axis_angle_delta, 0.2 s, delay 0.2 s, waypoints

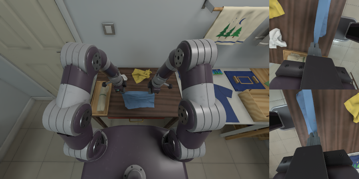R 412 -115 967, 8 18 -98, 100 -1 7, 3. L 420 84 968, 7 -17 -98, -100 2 -7, 2. Base. Head 0 57. Camera 12 0 1627, 54 0 -84, 0 -100 0

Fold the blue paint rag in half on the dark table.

right position: 2.5 -0.1 -2.0; rotation: 0.48 0.87 -0.09 1.2; gripper: 0.5
left position: 2.5 0.0 -2.0; rotation: -0.49 0.87 -0.01 1.2; gripper: 0.0
base: 0.0 0.1 0.0
head: 1.0 0.0
